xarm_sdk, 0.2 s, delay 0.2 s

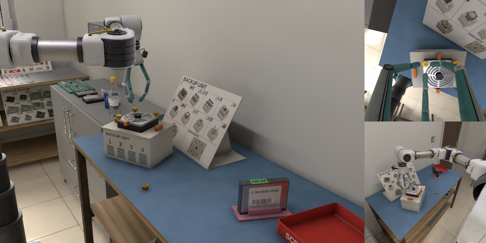R 561 -68 1039, 0 0 -100, -5 -100 0, 31, tips 0 -22 199, 19 11 200, -19 11 200. Base. Camera -35 -1371 1463, 50 79 -35, 85 -53 1
arm.set_servo_cartesian([560.7, -68.1, 1038.6, -179.8, -0.3, -2.8])
arm.set_gripper_position(153)
arm.move_thumb(0.0, -21.9, 199.1)
arm.move_index(19.4, 10.9, 199.7)
arm.move_middle(-19.0, 11.4, 199.6)
base.move(0.0, 0.0, 0.0)

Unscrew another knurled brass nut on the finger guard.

arm.set_servo_cartesian([560.3, -68.5, 1010.2, -179.9, -0.2, -2.7])
arm.move_thumb(0.0, -21.5, 199.0)
arm.move_index(19.3, 10.9, 199.8)
arm.move_middle(-19.1, 11.4, 199.5)
